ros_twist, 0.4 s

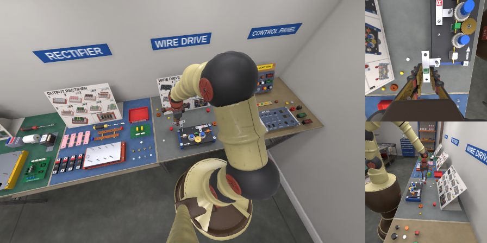R 484 113 971, 1 2 -100, -100 1 -1, 19. Base. Camera 42 177 1730, 50 -12 -86, -23 -97 0

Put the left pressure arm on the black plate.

twist: {linear: {x: -0.091, y: -0.110, z: -0.005}, angular: {x: -0.02, y: 0.01, z: -0.02}}
gripper: {position: 0.010}
cmd_vel: {linear: {x: 0.000, y: 0.000}, angular: {z: 0.000}}
